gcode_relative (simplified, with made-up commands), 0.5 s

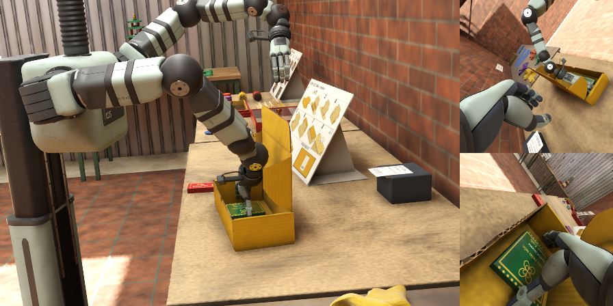R 439 60 17, -2 5 -100, -33 94 5, 81, tips 13 -26 94, 18 106 93, 4 105 95, -11 103 94. L 528 245 334, 2 -9 -100, -13 99 -9, 26, tips 13 -20 104, 18 -59 106, 3 -59 105, -11 -60 102. Base. Camera 679 -1339 537, -18 95 -25, 98 17 -7

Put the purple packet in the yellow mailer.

T1 G91 G1 X0.0 Y0.3 Z16.2 A0.4 B-0.2 C-0.5 S80.6
T1 M100 (index) 0.1 -1.6 1.3
T2 G91 G1 X-7.7 Y20.9 Z-26.9 A0.0 B0.1 C8.0 S38.0
T2 M100 (thumb) 0.5 7.0 -0.4
T2 M100 (index) 0.0 -7.1 0.0
T2 M100 (middle) -0.1 -6.5 0.4
T2 M100 (ring) 0.3 -5.4 0.1
